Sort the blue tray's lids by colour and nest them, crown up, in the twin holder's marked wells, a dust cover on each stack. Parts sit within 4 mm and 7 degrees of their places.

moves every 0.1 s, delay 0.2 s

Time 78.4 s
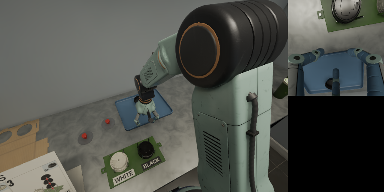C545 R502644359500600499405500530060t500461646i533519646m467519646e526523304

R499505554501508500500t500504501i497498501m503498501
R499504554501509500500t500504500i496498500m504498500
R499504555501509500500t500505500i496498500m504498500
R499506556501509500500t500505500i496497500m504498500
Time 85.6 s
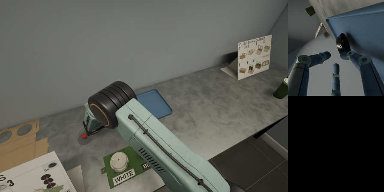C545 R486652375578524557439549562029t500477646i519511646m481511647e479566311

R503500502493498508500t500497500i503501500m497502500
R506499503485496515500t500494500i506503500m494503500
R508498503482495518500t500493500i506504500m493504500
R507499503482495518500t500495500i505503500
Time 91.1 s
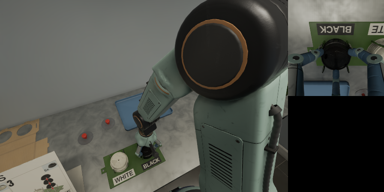C545 R502657322500600500400500510066t500458646i535520646m465520646e525517291

Rt500494500i506503500m494504500
Rt500494500i506503500m494504500
Rt500498500i503502500
Rm498501500
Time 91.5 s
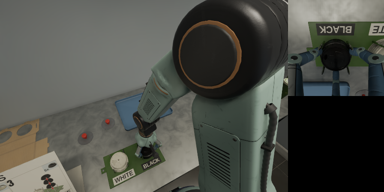C545 R502658322500600500400500510076t500453646i540523646m461523646e525517291

R500489500
R499469501m501499500
R495461504t500503500i497498500m503498500
R486468510t500506500i492495500m508495500
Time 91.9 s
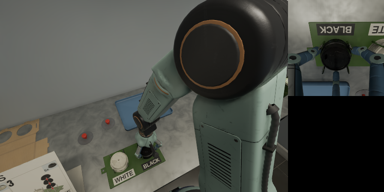C545 R502651322500600500400500510081t500452646i542524646m458525646e529514286

R474483519t500501500i499499500m501499500
R463497527t500505500i495497500m506497500
R458504531i498499500m503499500
R457506532t500503500i496498500m504498500
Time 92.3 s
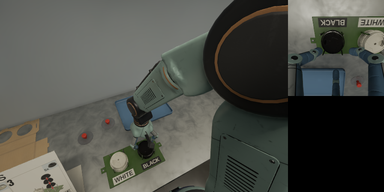C545 R493642328500600500400500510072t500456646i538522646m462522646e527515286

R456506532t500504500i497498500m503498500
R456506532t500502500i497498500m503498500
R456506532t500506499i493496498m507495498
R456506532t500504500i496498500m503498500
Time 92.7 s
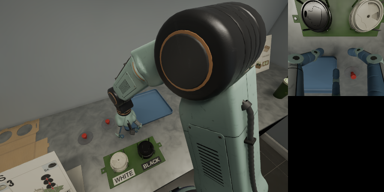C545 R472645344500600500400501510061t500461646i533519646m467519646e515523297

R455508533t500504501i497498501m503498501
R453511534t500503501i498499501m502499501
R460514529t500504500i497498500m504498500
R474518519i497498499
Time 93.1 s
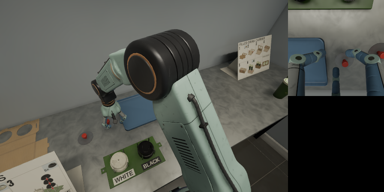C545 R455648356501600499400501510052t500466647i529517646m471517646e502537308

R486516510t500506498i493496498m507496498
Rt500502500i498499500m502499500
Rt500504499i495497499m505497499
R501500500t500499501i502501501m498501501
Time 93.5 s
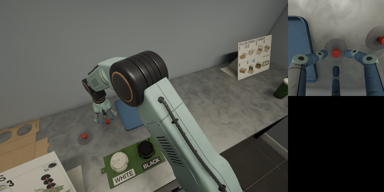C545 R444654364500600500400500510040t500471646i524514645m476514646e497545312

hold
R500505501
R500512501
R500517502t500502500i498499500m502499500
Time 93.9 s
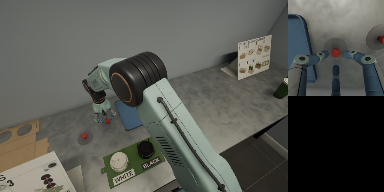C545 R444655364500600500400500510042t500471646i525514646m475514646e496546312

R500517501t500505498i494496498m507496498
R500514500t500510500i492495500m509495500
R500509500t500511501i491495501m509495501
R500505500t500510501i492496501m508495501
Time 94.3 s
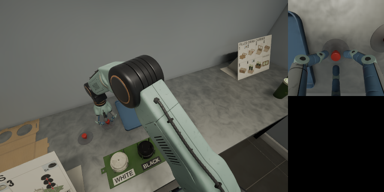C545 R444661364500600500400500510034t500474646i522512645m479512646e495549314

Rt500501500i499500500m501499500
Rt500502498i497498497m504498497
Rt500505496i492495495m508495494
Ri493496496
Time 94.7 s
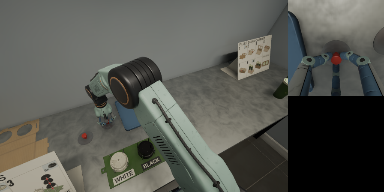C545 R444663364500600500400500510022t500481647i517510646m484510647e494550315

Rt500503498i495497497m505497497
hold
R500494500
R500485500t500504498
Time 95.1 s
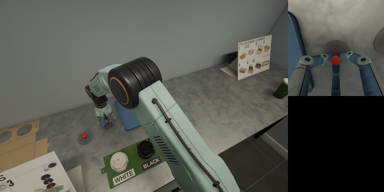C545 R444663364500600500400500510021t500481646i516509645m484509646e494550315

R502475497
R504468491m506497497
R509470479t500505498i493497497m507496497
R516479464t500506498i492496497m508496497
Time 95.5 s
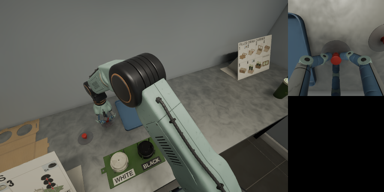C545 R445654362500600500400500510021t500481645i517509645m484509645e497544311

R520487455m508495496
R521489452
R521490452499499499500i492495496
R522490453
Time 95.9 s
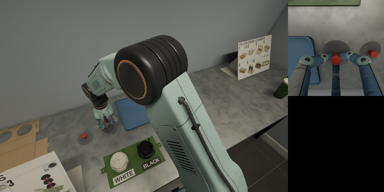C545 R454646342499600501400499510021t500482646i516509645m484509646e505530300

R522490452
R521490452
R521490452
R521492454
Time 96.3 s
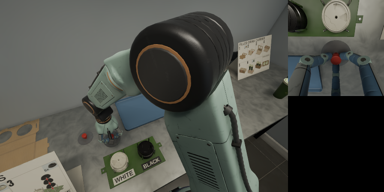C545 R464642321500600501400500509021t500481646i516509645m485509645e514519288

R517500463
R509511478
R504517490
R501517498
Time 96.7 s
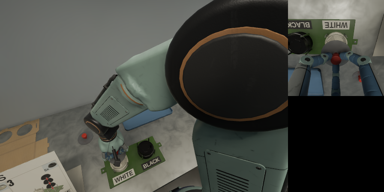C545 R469642308500600500400500509021t500481646i516509645m485509645e520515281

R500514500
R500513500
R500510500t500503498i496498498m504498498
R500506500t500501500i499500500m501500500
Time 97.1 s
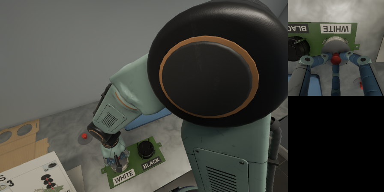C545 R470649307500600500400500509021t500481646i516509645m485509645e516517283

Rt500498500i502501500m498501500
Rt500496500i504502500m496502500
R500501500t500493500i506504500m493504500
Rt500493501i506504501
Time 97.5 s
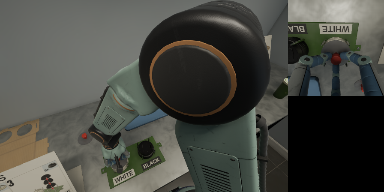C545 R470651307500600500400500509025t500479646i518510646m482510646e515518284

hold
R499490501m498502501
R497473502
R489469507m499501501
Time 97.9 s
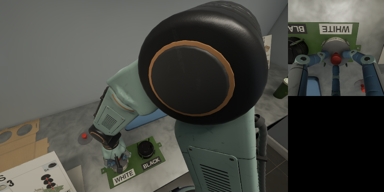C545 R470649307500600500400500509039t500472647i524513646m477513646e516517283

R476481515m499500500
R465496522t500499500i501501500m499500500
R457505526
R455508528
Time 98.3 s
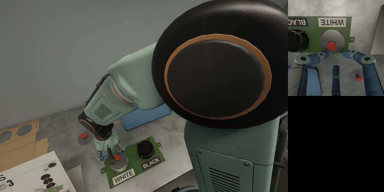C545 R460641313500600499400500509040t500472647i524514646m476514647e515518284

R455509528
R455509528t500499500m499501500
R454509529
R453511530i501500500
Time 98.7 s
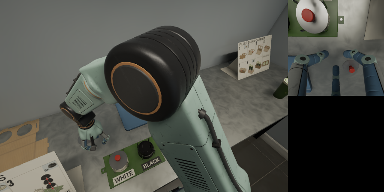C545 R441644325501600499400501509042t500471647i525514646m475514647e500529292

R452514530
R460517525
R472520517
R486516509
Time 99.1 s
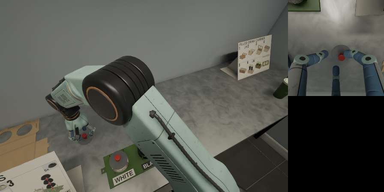C545 R421650338501600499400501509043t500471647i526514647m474515647e486545300

R495508504
R499502501
hold
hold
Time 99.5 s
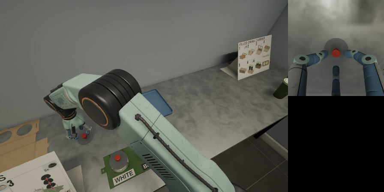C545 R417654340500600499400500509043t500471647i526514647m474515647e483550302

R500508501
R499516501t500501500i499500500m501499500
R499518501t500504499i495498499m505497499
R499516501t500505500i496498500m504497500
